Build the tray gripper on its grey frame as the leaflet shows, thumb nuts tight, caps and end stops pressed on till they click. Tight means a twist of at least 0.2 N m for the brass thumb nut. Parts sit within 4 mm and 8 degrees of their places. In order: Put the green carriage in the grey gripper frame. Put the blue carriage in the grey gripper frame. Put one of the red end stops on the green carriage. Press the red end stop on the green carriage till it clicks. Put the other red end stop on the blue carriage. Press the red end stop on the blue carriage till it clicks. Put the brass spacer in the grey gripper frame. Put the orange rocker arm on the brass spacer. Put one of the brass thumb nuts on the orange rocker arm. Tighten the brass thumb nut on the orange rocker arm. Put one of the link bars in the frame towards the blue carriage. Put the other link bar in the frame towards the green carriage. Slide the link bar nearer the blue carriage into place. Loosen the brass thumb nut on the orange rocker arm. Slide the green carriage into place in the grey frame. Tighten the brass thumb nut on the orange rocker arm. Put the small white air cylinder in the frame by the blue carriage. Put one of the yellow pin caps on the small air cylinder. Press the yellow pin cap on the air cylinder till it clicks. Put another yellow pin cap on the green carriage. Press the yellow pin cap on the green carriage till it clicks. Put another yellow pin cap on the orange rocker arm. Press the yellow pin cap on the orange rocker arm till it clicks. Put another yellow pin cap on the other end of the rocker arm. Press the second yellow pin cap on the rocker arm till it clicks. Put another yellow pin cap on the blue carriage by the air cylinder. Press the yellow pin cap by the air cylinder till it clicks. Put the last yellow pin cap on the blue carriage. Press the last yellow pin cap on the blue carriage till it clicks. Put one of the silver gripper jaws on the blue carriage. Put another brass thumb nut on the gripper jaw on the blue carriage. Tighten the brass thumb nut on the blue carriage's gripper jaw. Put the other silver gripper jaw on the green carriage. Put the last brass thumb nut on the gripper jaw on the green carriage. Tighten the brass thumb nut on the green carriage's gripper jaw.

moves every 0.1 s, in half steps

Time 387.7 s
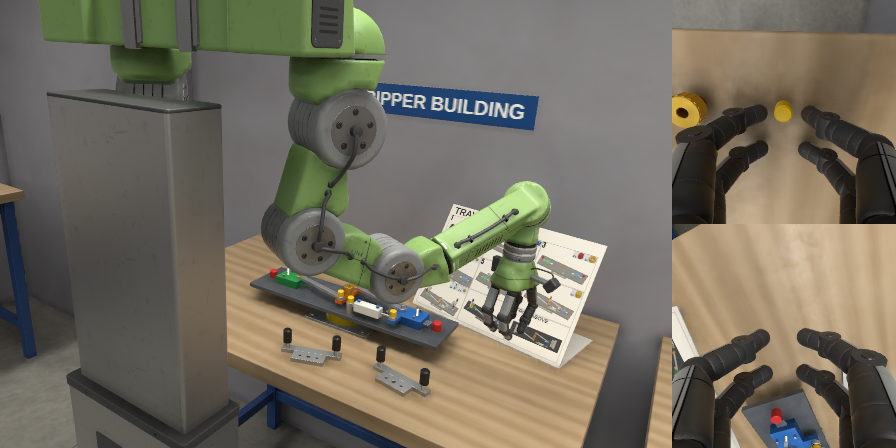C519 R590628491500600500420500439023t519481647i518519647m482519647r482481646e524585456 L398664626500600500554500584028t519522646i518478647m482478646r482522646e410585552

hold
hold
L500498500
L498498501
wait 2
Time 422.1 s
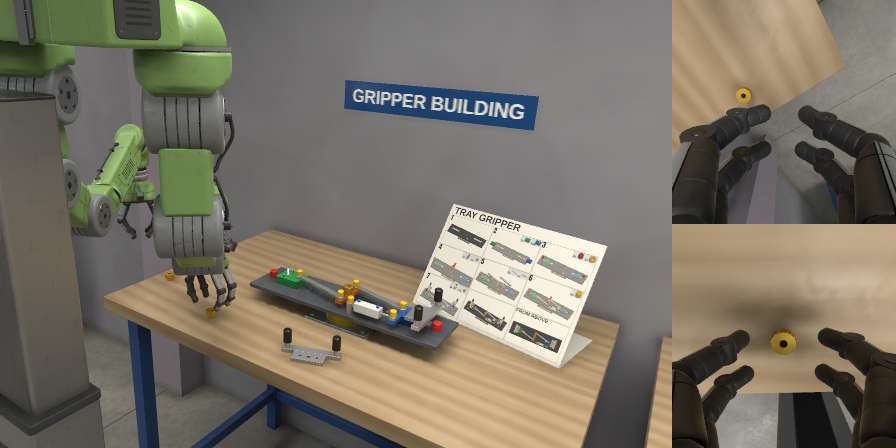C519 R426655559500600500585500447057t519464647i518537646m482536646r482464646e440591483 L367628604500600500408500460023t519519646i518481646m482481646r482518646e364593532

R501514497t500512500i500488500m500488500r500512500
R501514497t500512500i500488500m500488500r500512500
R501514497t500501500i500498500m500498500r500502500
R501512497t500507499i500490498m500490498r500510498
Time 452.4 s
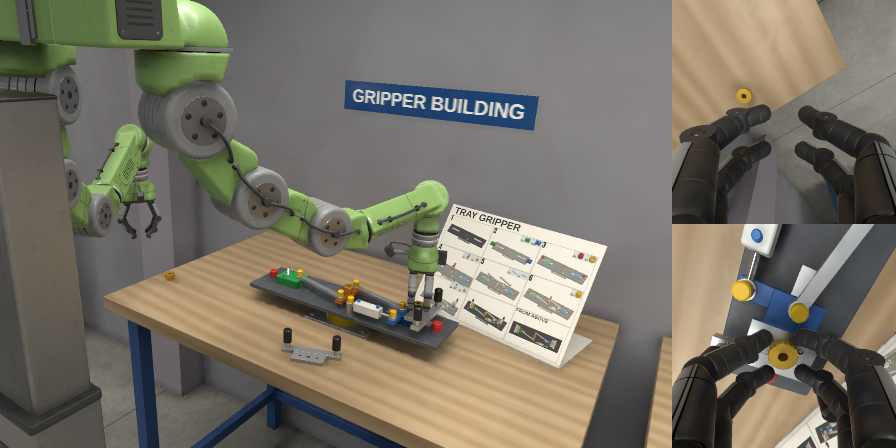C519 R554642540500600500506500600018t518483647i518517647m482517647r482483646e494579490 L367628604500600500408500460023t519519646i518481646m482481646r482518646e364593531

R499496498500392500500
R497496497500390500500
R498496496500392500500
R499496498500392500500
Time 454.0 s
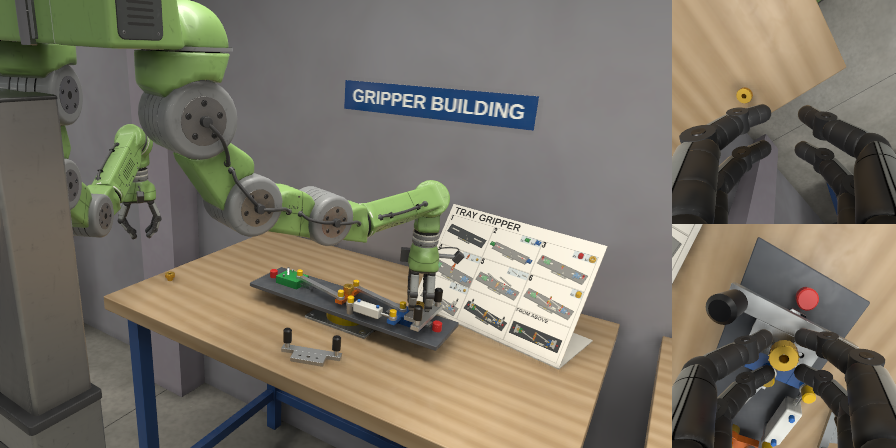C519 R554641540500600500504500400018t518483647i518517647m482517647r482483646e495574490 L367628604500600500408500460023t519519646i518481646m482481646r482518646e364593531

R497500499500392500500
R498500496500390500500
R498500496502390499500
R499500498502392499500
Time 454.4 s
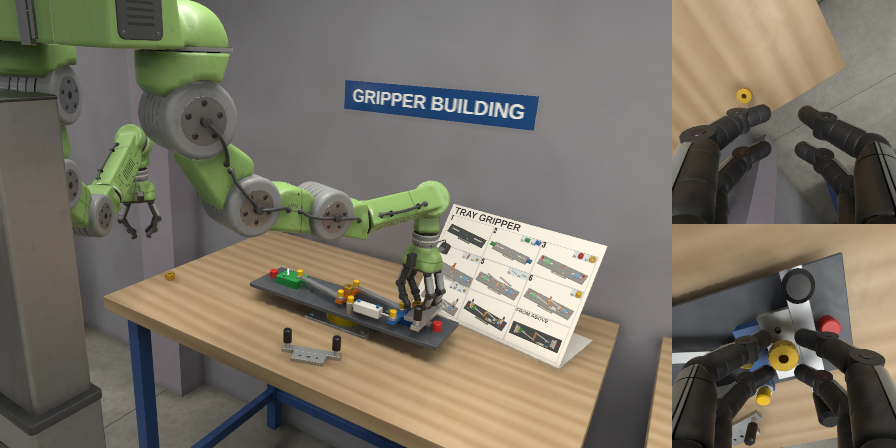C519 R554642540500600500575500434018t518483647i518517647m482517647r482483646e495572490 L367628604500600500408500460023t519519646i518481646m482481646r482518646e364593531

R499500498500392500500
R497498499500400500500
R497500499500436500500
hold
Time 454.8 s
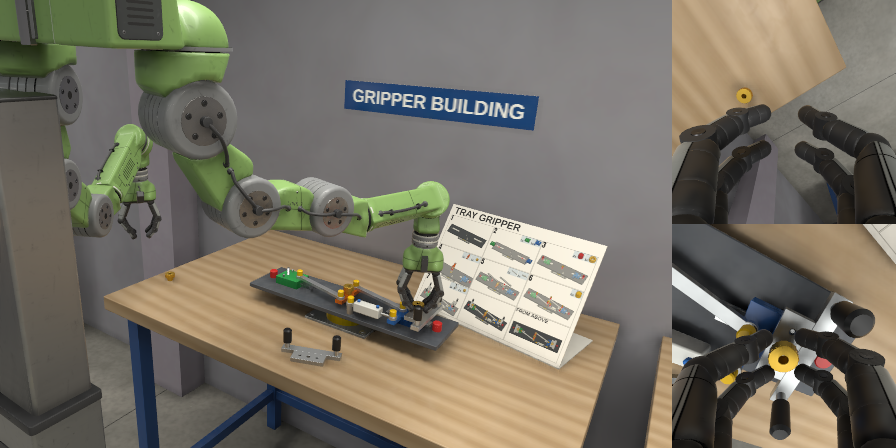C519 R554642540500600500600500495018t518483647i518517647m482517647r482483646e495570491 L367628604500600500408500460023t519519646i518481646m482481646r482518646e364593531

hold
hold
Rt500505500i500495500m500494500r500505500
hold
Rt500505500i500495500m500494500
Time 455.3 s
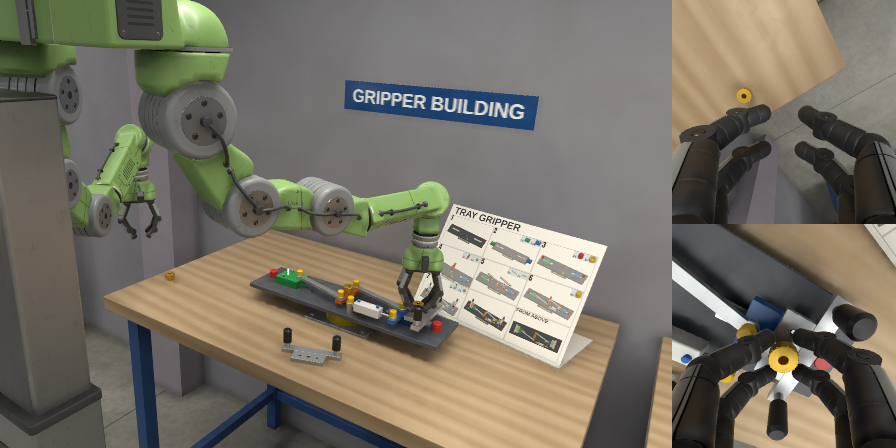C519 R554642540500600500600500497012t518487647i518514647m482513647r482486647e495570491 L367628604500600500408500460023t519519646i518481646m482481646r482518646e364593531

Rt500505500i500495500m500494500r500505500
Rt500505500i500495500m500494500r500505500
Rt500505500i500495500m500494499r500505500
Rt500505500i500495500m500495499r500505500
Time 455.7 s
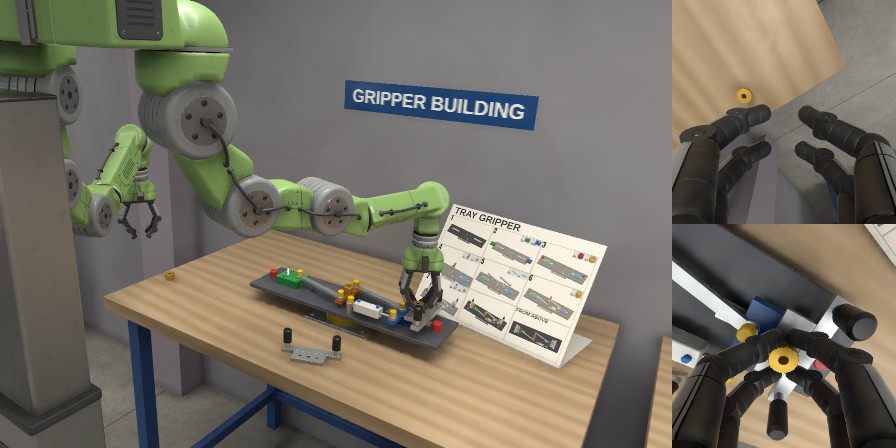C519 R554642540500600500600500497001t518492647i518509647m482508647r482490647e495570491 L367628604500600500408500460023t519519646i518481646m482481646r482518646e364593531

Rt500502499i500497499m500495498r500503499
Rt500506496i500491495m500489494r500510495
Rt500509495i500486493m500484493r500514493
R499496498500524500500m500486493
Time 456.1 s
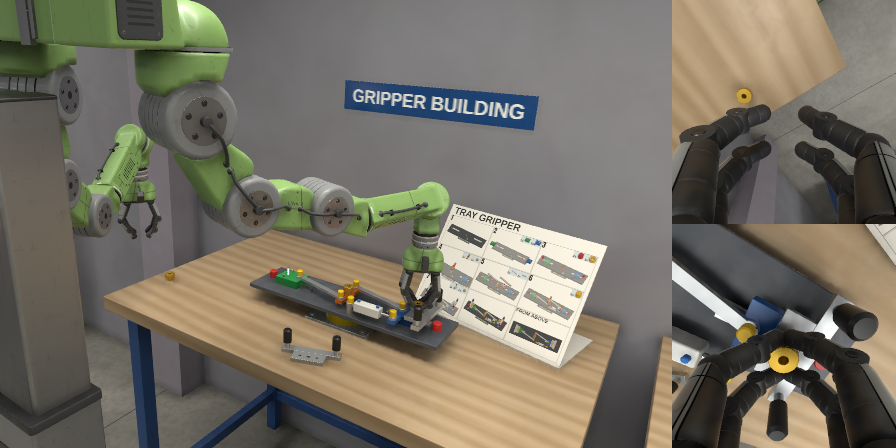C519 R554642540500600500600500495000t519494646i518506646m482505646r482493646e495570491 L367628604500600500408500460023t519519646i518481646m482481646r482518646e364593532

R499496498500566500500m500486494
R499496498500596500500
R497496499500608500500t500510496i500488494m500485493r500513494
R497496499502610499500t500511495i500486493m500484492r500515493
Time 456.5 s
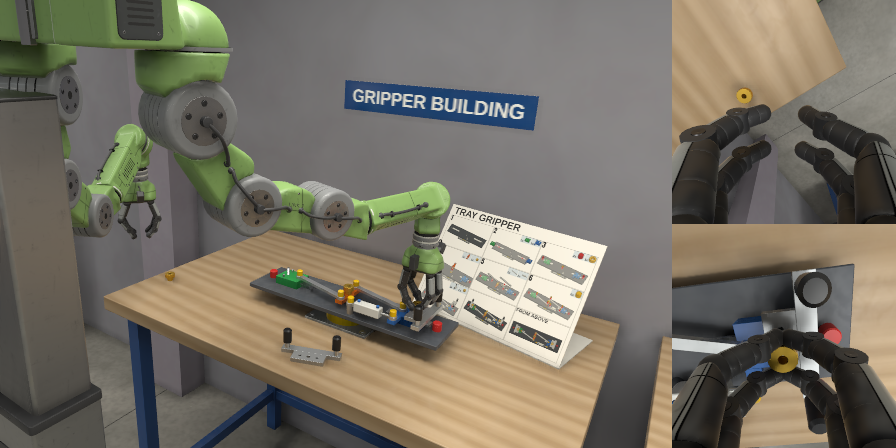C519 R554642540500600500572500431000t519494646i518505646m482505646r482494646e495572491 L367628604500600500408500460023t519519646i518481646m482481646r482518646e364593531

R497496499499608498500t499512494i500484491m500482490r500517491
R499498498500608500500t499513494i500483491m500481490r500518491
R499498498500608500500
R499496498500608500500
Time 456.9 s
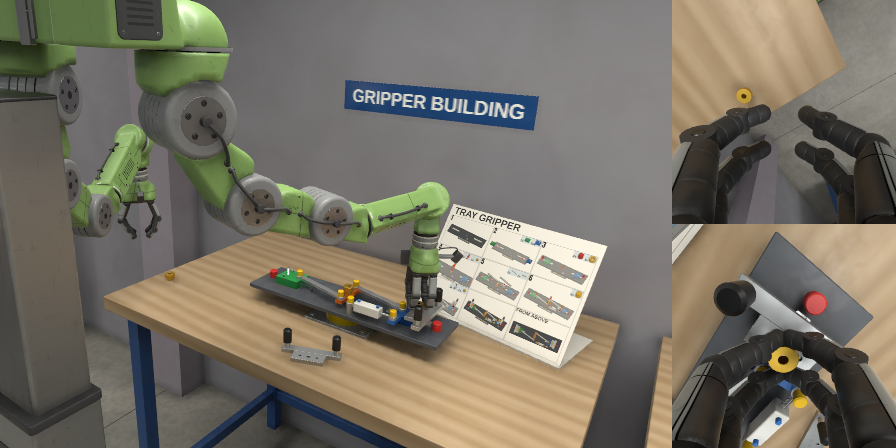C519 R554642540500600500501500400000t519495646i518505646m482505646r482494646e495574490 L367628604500600500408500460023t519519646i518481646m482481646r482518646e364593531

R499498498500610500500
R499498498500608500500i500482491m500480490
R499496498500608500500
R499496498500608500500
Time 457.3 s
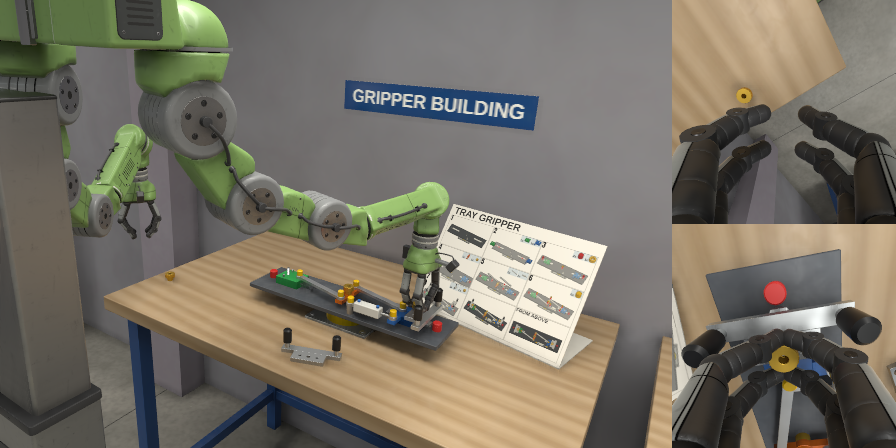C519 R554642540500600501428500430000t519497645i518503645m482502645r482496645e494576490 L367628604500600500408500460023t519519646i518481646m482481646r482518646e364593532

R499498498498610501500t500513493
R499498498498610501500i500484491m500482490r500516492
R499498498500608500500t499512494
R497496499500608500500t499512494
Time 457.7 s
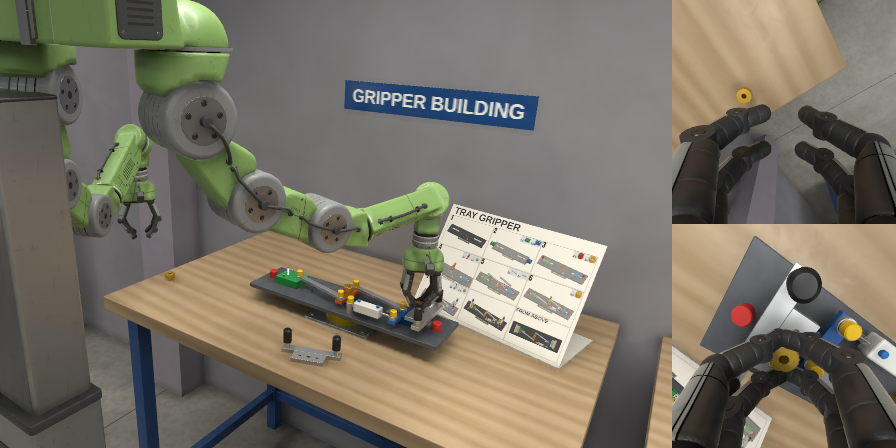C519 R554642540500600500400500504000t519495646i518502645m482505647r482497645e495578490 L367628604500600500408500460023t519519646i518481646m482481646r482518646e364593531

R497498499500610500500t499511495i500487493m500482491r500513494
R499498498500608500500t499510495i500489495m500483492r500510495
R497498499500610500500t499512494i500487494m500480490r500512494
R497498499500610500500t499515493i500486493m500477488r500514493
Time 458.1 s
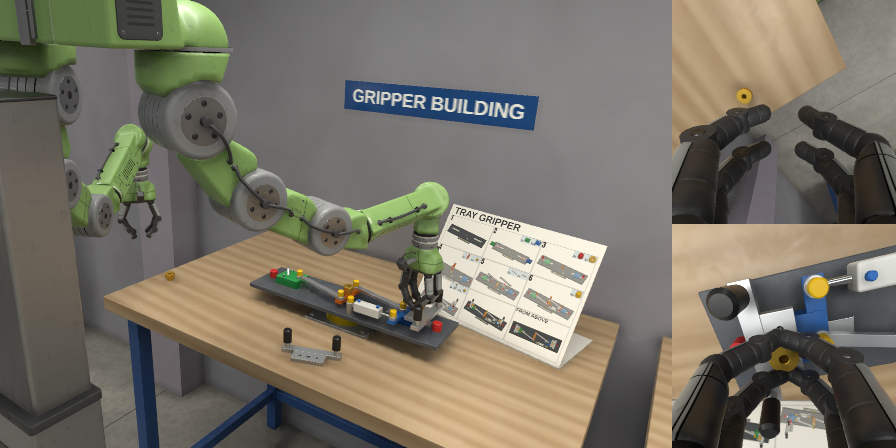C519 R554642540500600500434500575000t519494647i518500644m482506648r482499644e494579490 L367628604500600500408500460023t519519646i518481646m482481646r482518646e364593532

R499498498500610500500i500485492m500478488r500514493
R499498498500608500500t500515493i500488494m500479489r500511494
R499498498500610500500t500516492i500488493m500478488r500512493
R499498498500610500500t500514493i500491495m500481490r500509495
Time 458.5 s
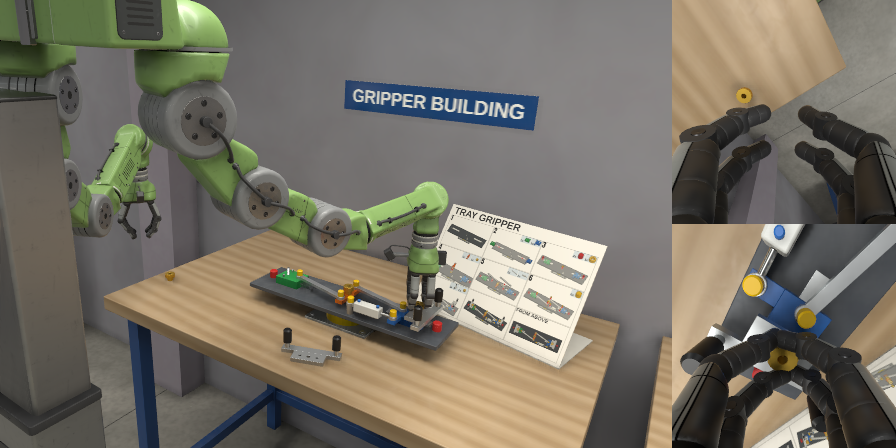C519 R554642540500600500509500600000t519492648i518499644m482508649r482500643e494580490 L367628604500600500408500460023t519519646i518481646m482481646r482518646e364593532

R499498498500608500500t500516492i500488493m500476487r500512493
R498498496500608500500t500517491i500487492m500475486r500513493
R497498497501610502500i500487493
R497498497500612500500
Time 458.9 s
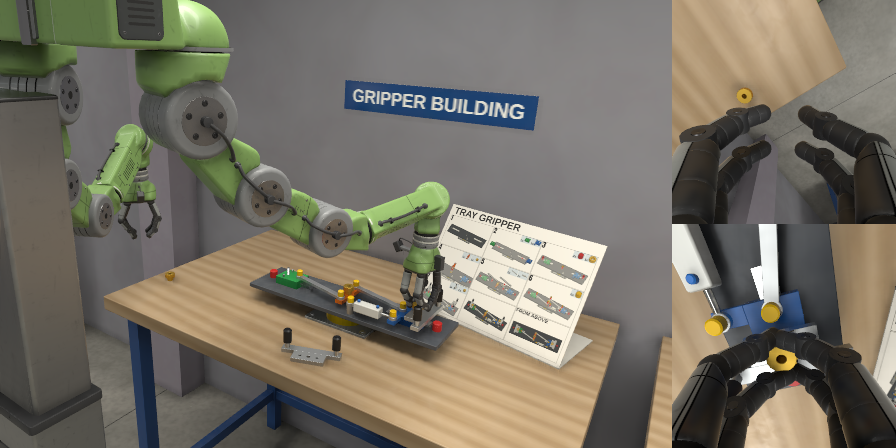C519 R554642540500600500578500563000t519491648i518498643m482512649r482504642e495580490 L367628604500600500408500460023t519519646i518481646m482481646r482518646e364593531

R497498497500610500500
R497498497500586500500
R496498500499544498500m500468485r500506496
Rm500469485
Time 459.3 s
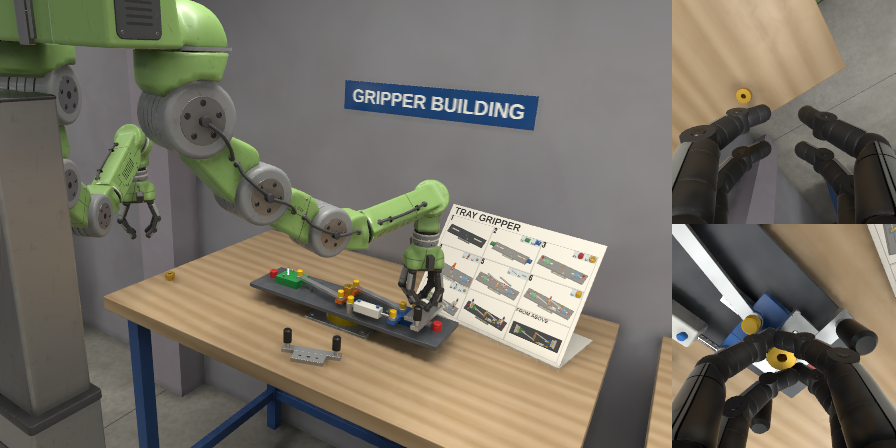C519 R554641540501600500598499519000t519489648i518497643m482514649r482506641e495580491 L367628603500600500408500460023t519519646i518481646m482481646r482518646e364593531

R497506497500504500500r500507496
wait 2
Rt499518492i500492495m500473487r500505497
Rt499508495i500503499m500485492r500494501
Rt499497498i500516503m500499497r500482505
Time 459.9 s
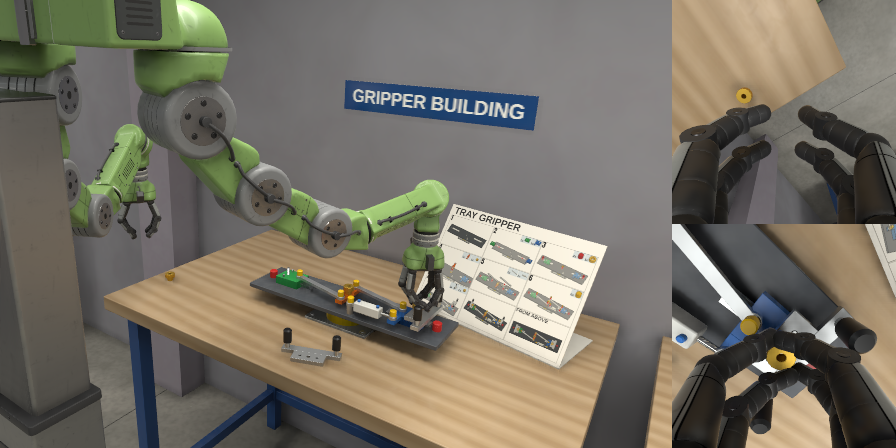C519 R554641540501600500598499518000t519489648i518498642m482514649r482505641e495580490 L367628604500600500408500460023t519519646i518481646m482481646r482518646e364593532

Rt500492499i500521504m500504498r500478506
Ri500522505r500479506
Rt500496500i500516504m500503499r500476507
Ri500505501r500480505
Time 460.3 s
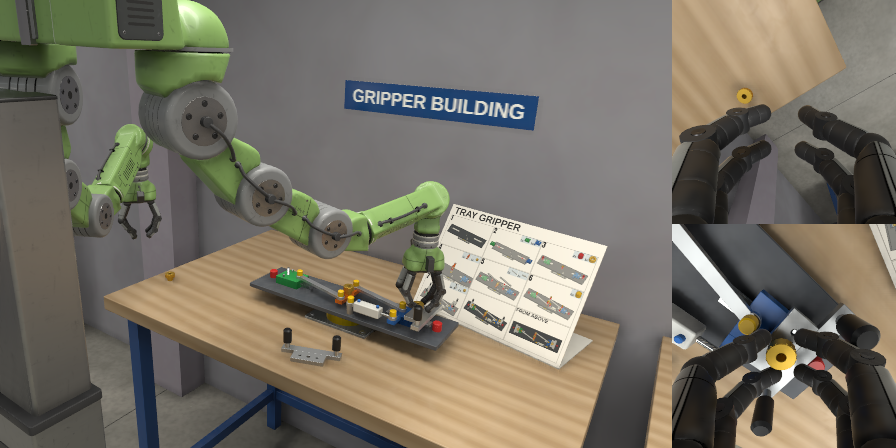C519 R554642540500600500598500518021t519482647i518519646m482517647r482486645e495581490 L367628604500600500408500460023t519519646i518481646m482481646r482518646e364593532

Ri500499501r500493502
Ri500498500r500501500
Ri500498500r500505499
Rt500501500
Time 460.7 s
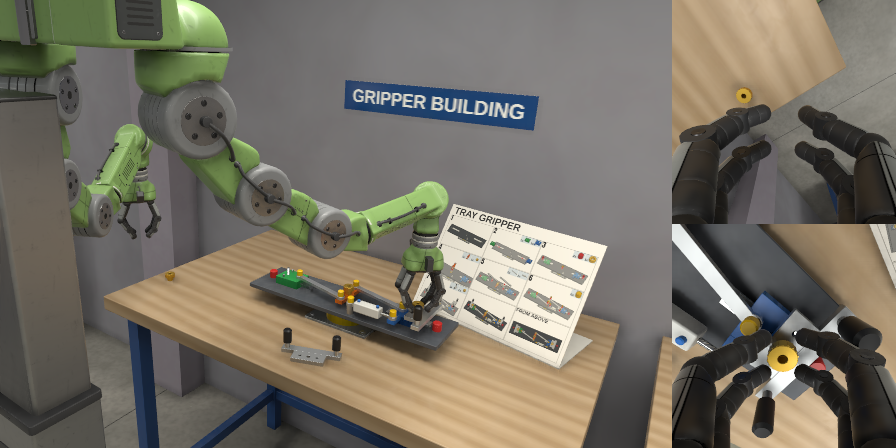C519 R554642540500600500598500518020t518482647i518518647m482517647r482481647e495581490 L367628604500600500408500460023t519519646i518481646m482481646r482518646e364593532

Ri500499500
Rr500501500
R497488497
R497468497
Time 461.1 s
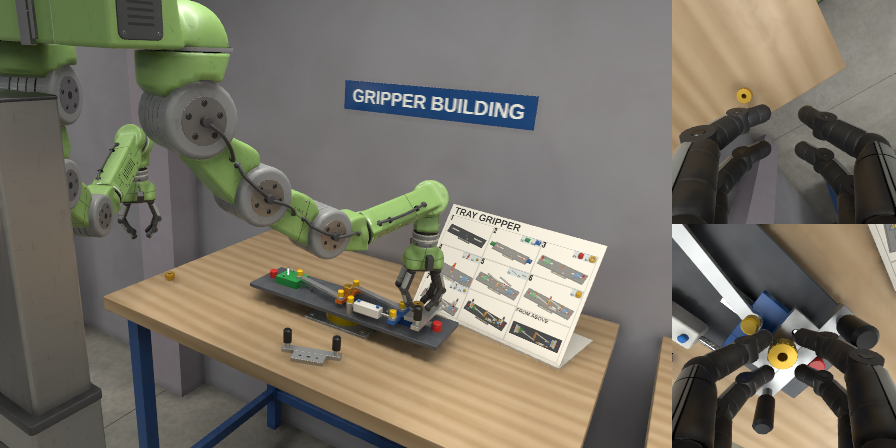C519 R554641540500600500598500518018t518483647i518517647m482517647r482483646e494581490 L367628604500600500408500460023t519519646i518481646m482481646r482518646e364593532

R497450499
R499438498
R499440498
R499452498
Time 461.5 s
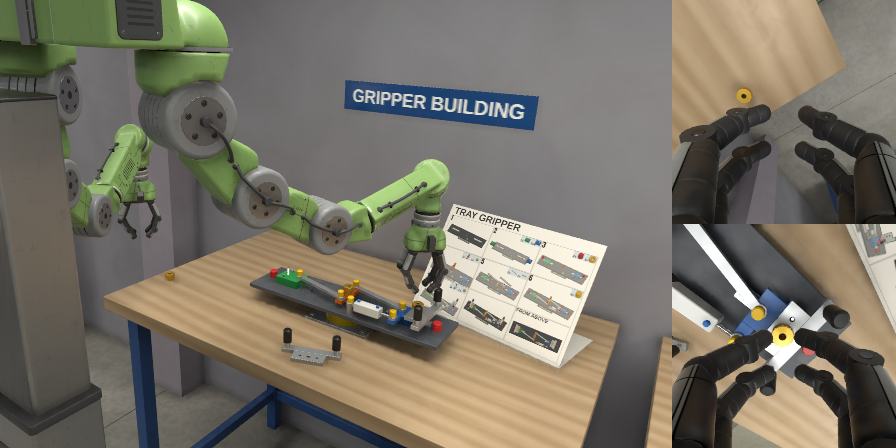C519 R554629540501600500598499518018t518483647i518517647m482517647r482483646e495579491 L367628604500600500408500460023t519519646i518481646m482481646r482518646e364593531

R497472499
R499488498
hold
hold
hold
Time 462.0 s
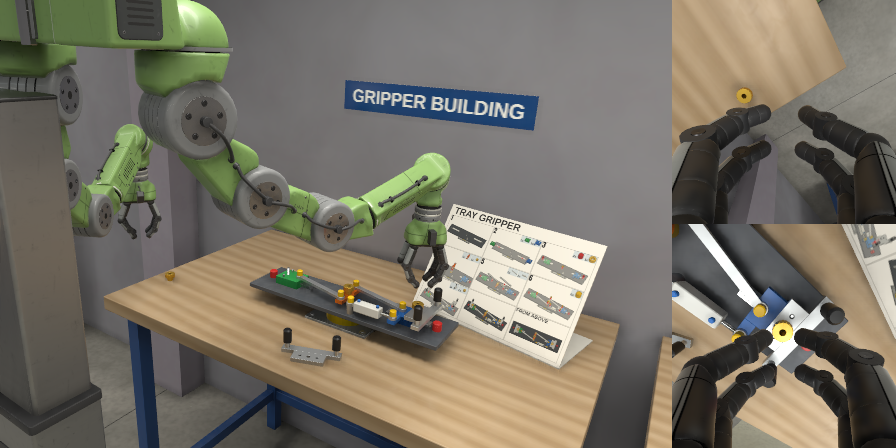C519 R554626540500600500598500518018t518483647i518517647m482517647r482483646e496577491 L367628604500600500408500460023t519519646i518481646m482481646r482518646e364593532

B500503500
B500510500
B500521500
B499533500
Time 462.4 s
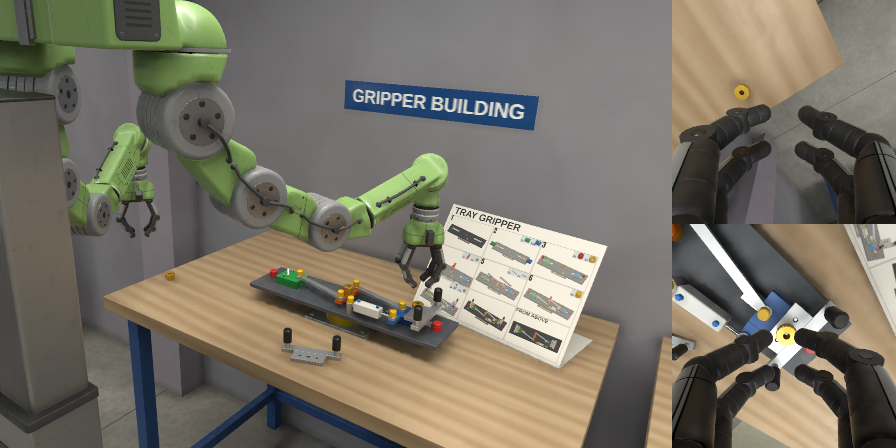C519 R552627542500600500598500518018t518483647i518517647m482517647r482483646e492577493 L365627605499600500408500460023t519519646i518481646m482481646r482518646e361593534

B499543500
B499550500
R490494502 B499555500
B499558500
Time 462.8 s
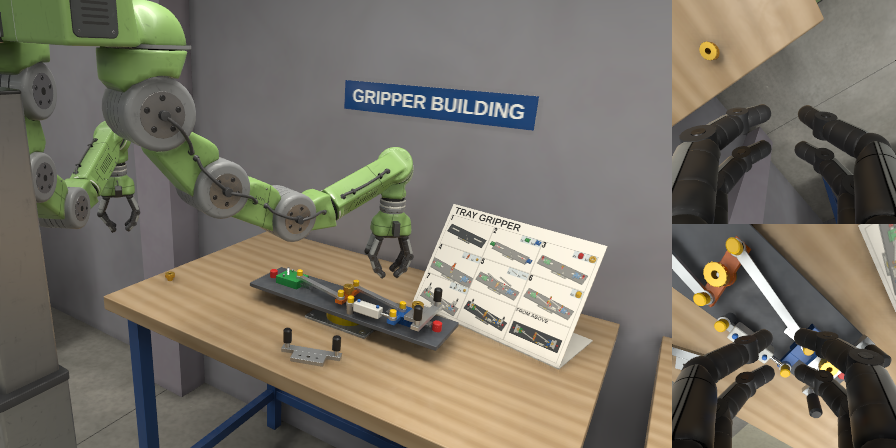C519 R532626554500600500598500518018t518483647i518517647m482517647r482483646e474578504 L346628617500600500408500460023t519519646i518481646m482481646r482518646e343593545

B499558500
B499556500
B500553500
B500547500
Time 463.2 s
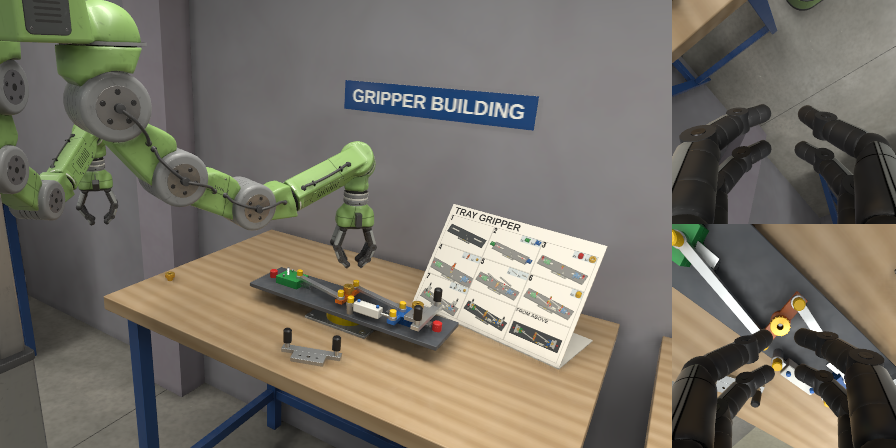C519 R512626566500600500598500518018t518483647i518517647m482517647r482483646e454577517 L325628630500600500408500460023t519519646i518481646m482481646r482518646e322593558

B499538500
B499528500
B500518500
hold
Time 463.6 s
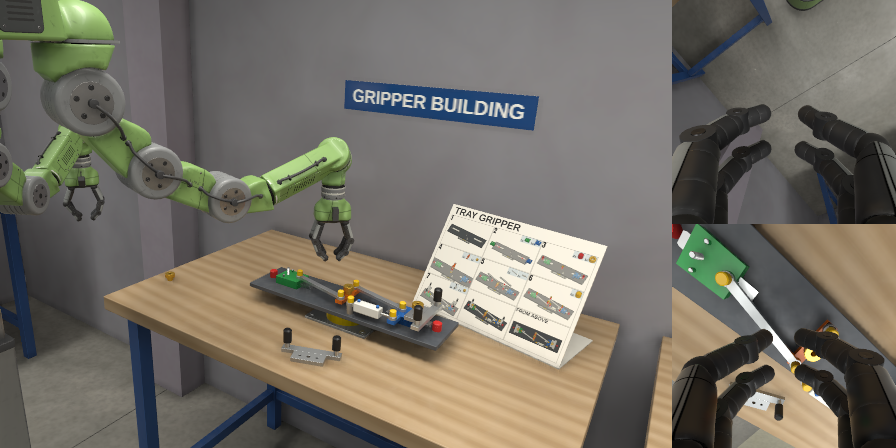C519 R500626574501600500598499518018t518483647i518517647m482517647r482483646e443577524 L313628637500600500408500460023t519519646i518481646m482481646r482518646e311593564

hold
hold
hold
hold
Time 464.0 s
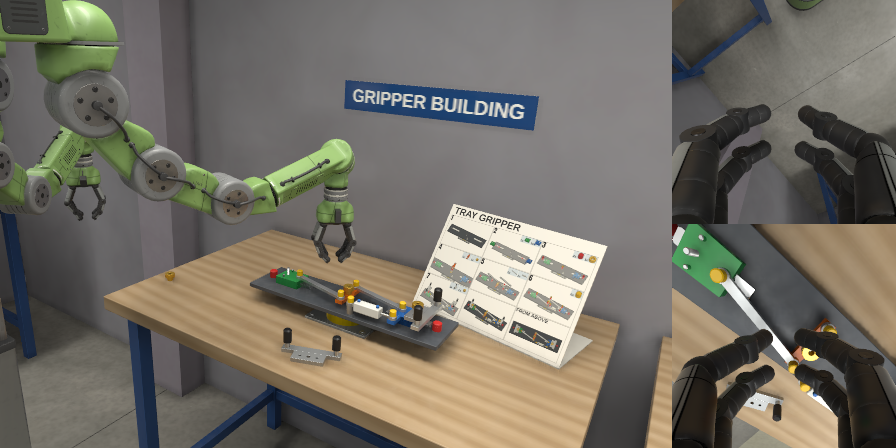C519 R502627573500600500598500518018t518483647i518517647m482517647r482483646e443577524 L315628636500600500408500460023t519519646i518481646m482481646r482518646e311593565

hold
R489496474500486500500t500497500i500503500m500503500r500497500
R487498443500472500500t500491500i500509500m500509500r500491500
R483500414500460500500t500486500i500514500m500514500r500486500
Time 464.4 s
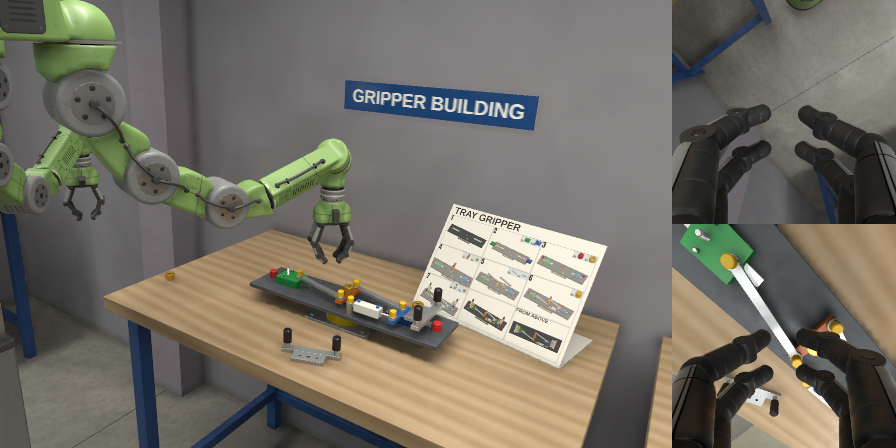C519 R499626568501600500596499528024t518480647i518520647m482520647r482480646e441581520 L314628637500600500408500460023t519519646i518481646m482481646r482518646e311593565

R482500397500450500500t500483500i500517500m500517500r500483500
R479502389498444501500t500484500i500517500m500517500r500483500
R477502390498442501500
R476506393498444501500
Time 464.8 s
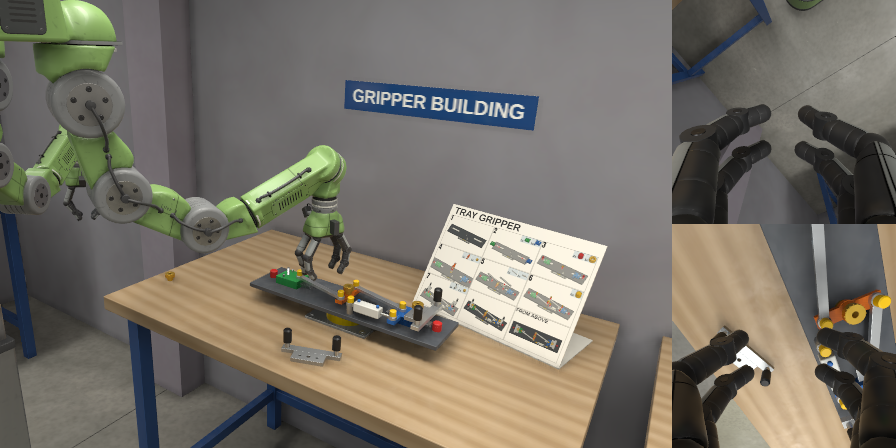C519 R496626545501600501578498563062t518461647i518538647m482539647r482461647e432588507 L314628636500600500408500460023t519519646i518481646m482481646r482518646e311593565

R476514393496444502500
R480530396496442502500
R481546404499444503500
R486566426499446503500
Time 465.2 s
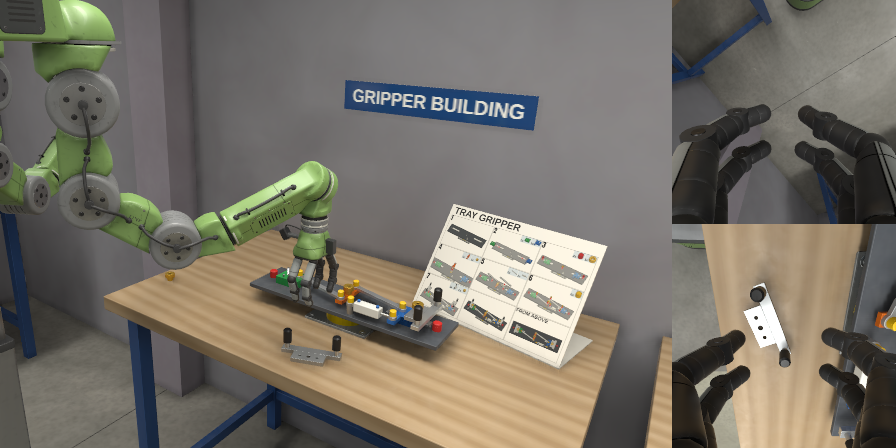C519 R491632524501600501546499589066t518459647i518541647m482541647r482459646e423592495 L314628637500600500408500460023t519519646i518481646m482481646r482518646e311593565

R491578452498450501500
R494570476497466499500
R497550493499486498500
R499524498500496500500
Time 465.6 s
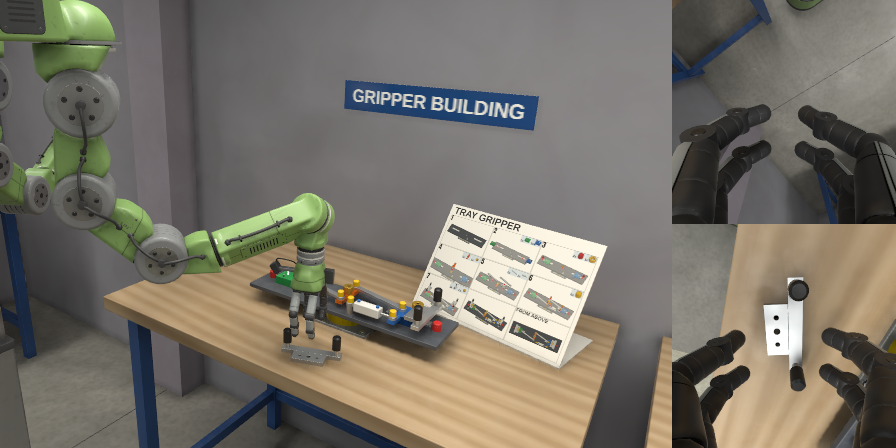C519 R490647518500600500522500598066t518459647i518541647m482541647r482459646e418598492 L314628637500600500408500460023t519519646i518481646m482481646r482518646e311593565

R499506498
hold
hold
hold
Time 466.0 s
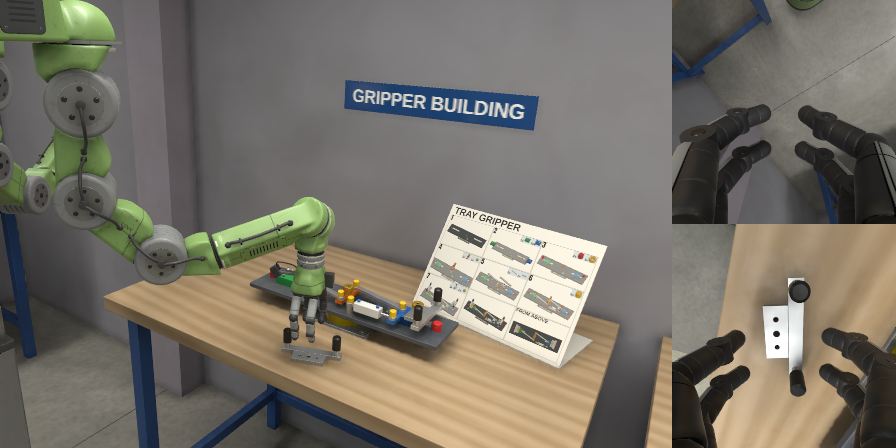C519 R490648517500600500521500598066t518459647i518541647m482541647r482459646e419598492 L314628637500600500408500460023t519519646i518481646m482481646r482518646e311593565

hold
hold
hold
R502518499
R504536498
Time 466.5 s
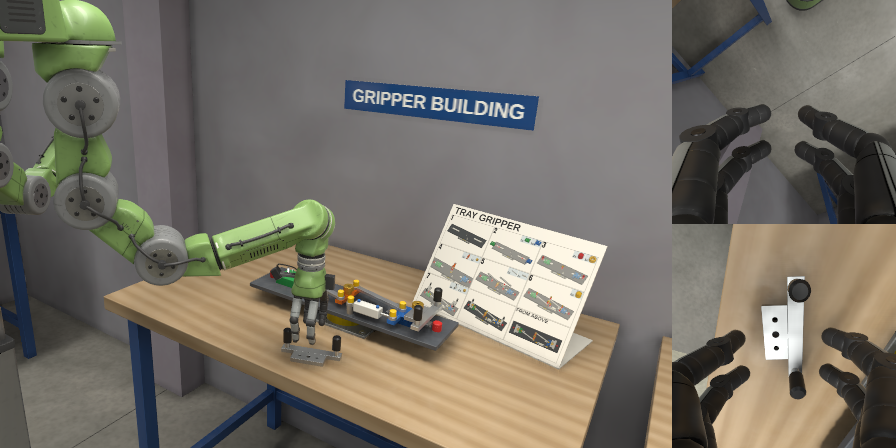C519 R490650518500600500521500598066t518459647i518541647m482541647r482459646e419598492 L314628637500600500408500460023t519519646i518481646m482481646r482518646e311593565

R504546498
R504546498
R501546497
R499542498
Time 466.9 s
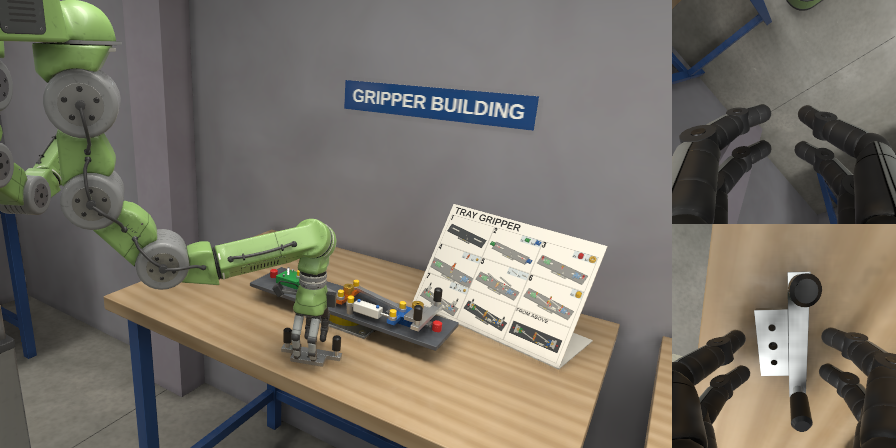C519 R491660517499600500521500598066t518459647i518541647m482541647r482459646e419600492 L314628637500600500408500460023t519519646i518481646m482481646r482518646e311593565

R497532499
R497520499499500498500
R499508498
hold
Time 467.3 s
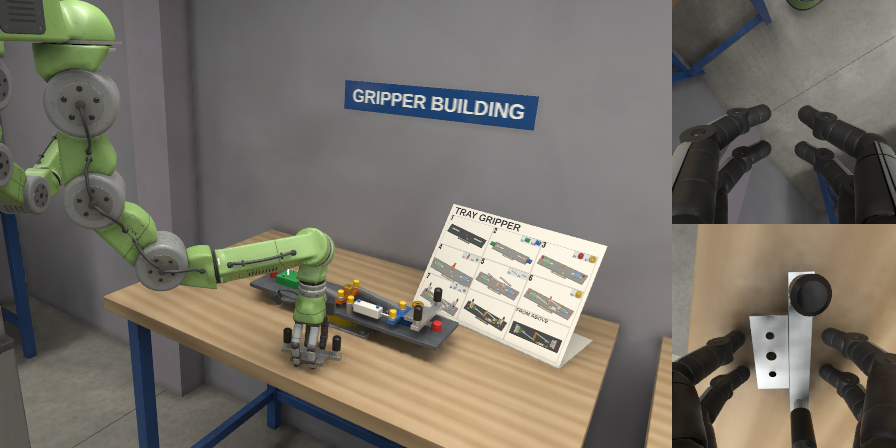C519 R491664518500600500521500598066t518459647i518541647m482541647r482459646e419601492 L314628637500600500408500460023t519519646i518481646m482481646r482518646e311593565

hold
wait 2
Rt500503500i500497500m500497500r500503500
Rt500505500i500495500m500495500r500505500
Rt500505500
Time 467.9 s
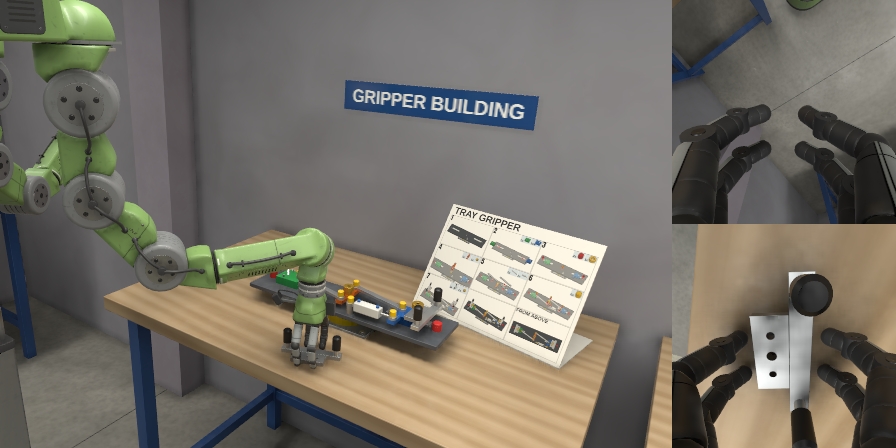C519 R491664518500600500521500598061t518462647i518539647m482538647r482462647e419601492 L314628637500600500408500460023t519519646i518481646m482481646r482518646e311593565

Rt500505500i500495500m500495500r500505500
Rt500505500i500495500m500495500r500505500
Rt500505500i500495500m500495500r500505500
Rt500501500i500495500m500495500r500505500
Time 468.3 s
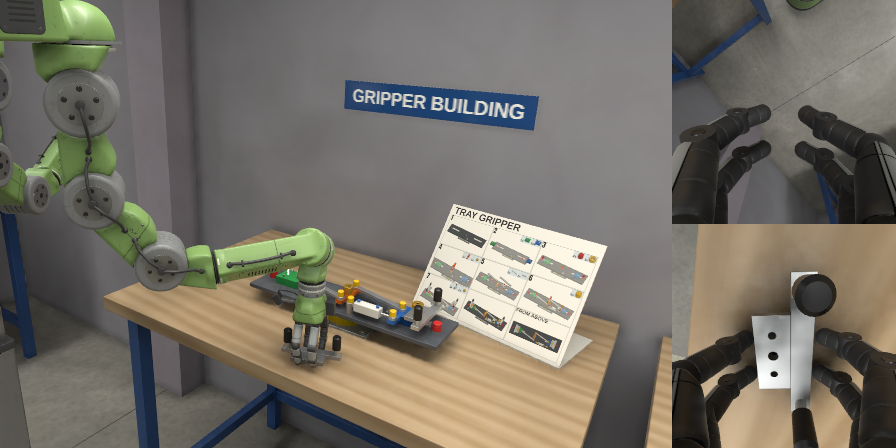C519 R491664517500600500521500598052t518467647i518535647m482534647r482467647e419601492 L314628637500600500408500460023t519519646i518481646m482481646r482518646e311593565

Ri500495500m500495500r500505500
Ri500495500m500499500r500501500
Rt500505499i500495499m500494499r500506499
Rt500514496i500482495m500481495r500519495
Rt500522493i500470490m500469490r500531490
R497498499t500524492i500466488m500466488r500534487
R497484499
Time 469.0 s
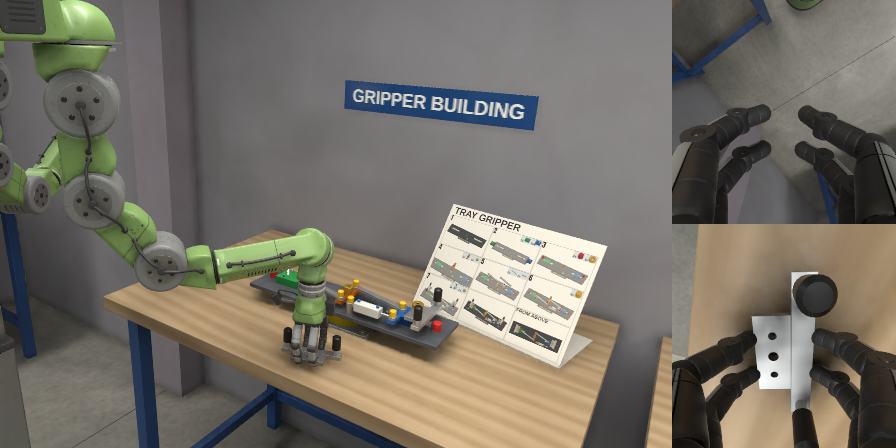C519 R491664517500600500521500598046t518470646i518531646m482531646r482470646e418601492 L314628637500600500408500460023t519519646i518481646m482481646r482518646e311593565

R500466500r500533488
R499438503500492500500
R496416506500484500500
R491404525500472500500
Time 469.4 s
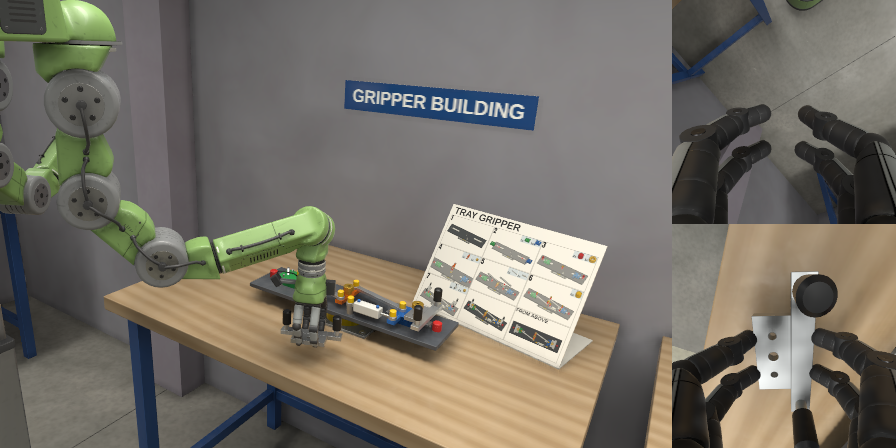C519 R491650519501600500513500599046t518470646i518531646m482531646r482470646e419599492 L314628637500600500408500460023t519519646i518481646m482481646r482518646e311593565

R485406546500462500500
R479424569500458500500
R475446589501456502500
R470466599501456502500
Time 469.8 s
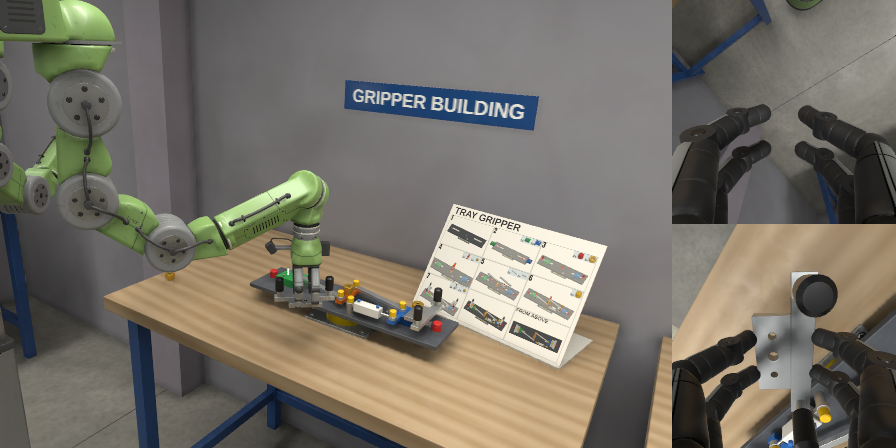C519 R486636535501600500482500598046t518470646i518531646m482531646r482470646e420594497 L314628637500600500408500460023t519519646i518481646m482481646r482518646e311593565

R467482603501458502500
R468492605501458502500
R468496605500456500500
R467496603502456499500
